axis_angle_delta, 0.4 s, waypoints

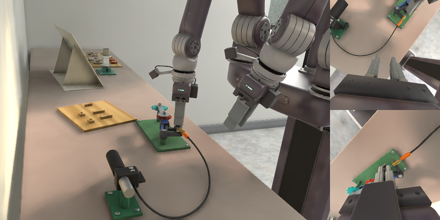R 347 -77 73, 1 1 -100, 46 89 1, 9. L 316 159 163, 18 -35 -92, -89 -46 0, 30. Base. Camera 718 709 419, -36 -87 -34, -93 35 7

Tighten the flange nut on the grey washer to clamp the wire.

right position: 0.0 0.0 0.0; rotation: 0.00 0.00 -1.00 28.0; gripper: 0.0
left position: 0.0 0.0 0.0
base: 0.0 0.0 0.0
